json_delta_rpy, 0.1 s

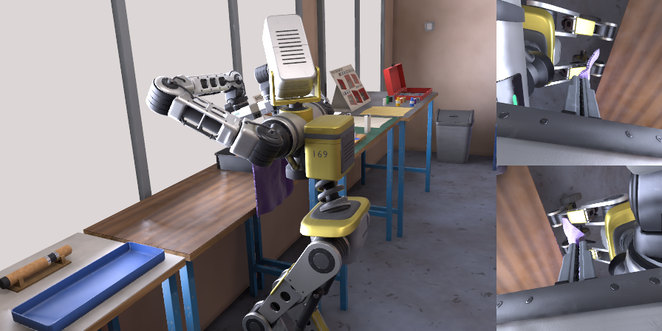R 163 -170 234, -30 2 -95, -95 5 30, 4. L 177 46 236, -31 2 -95, 95 -6 -31, 2. Base. Camera -530 1356 614, 46 -84 -29, -88 -47 -7

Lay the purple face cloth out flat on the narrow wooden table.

{"right": {"position": {"x": 6.5, "y": -0.7, "z": -9.8}, "grip": 0.06}, "left": {"position": {"x": 6.5, "y": -0.2, "z": -9.7}, "grip": 0.00}}
